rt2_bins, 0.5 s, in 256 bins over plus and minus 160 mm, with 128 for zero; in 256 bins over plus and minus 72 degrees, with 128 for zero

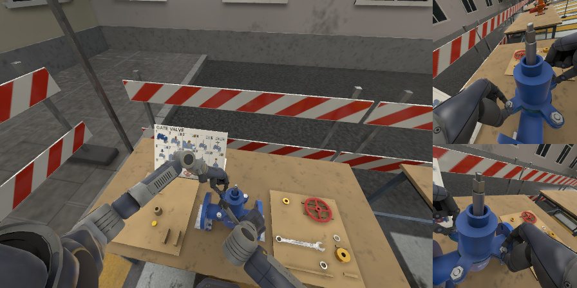R 375 -46 911, 25 24 -94, 68 -73 0, 0, tips 10 39 122, 16 63 124, 6 45 63, -10 42 57, -21 41 52. L 482 58 910, -27 -21 -94, -61 79 0, 1, tips 17 -39 123, 15 -65 125, 7 -45 63, -10 -42 56, -22 -41 51. Base. Camera 112 18 1565, 70 12 -70, 17 -99 0

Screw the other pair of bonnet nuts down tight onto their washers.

0 128 127 128 129 128 128 255 129 128 127 128 128 128 128 128 128 128 128 128 128 129 127 128 128 128 128 128 127 255 128 128 128 128 128 128 128 128 128 128 128 128 128 128 128 128 128 128
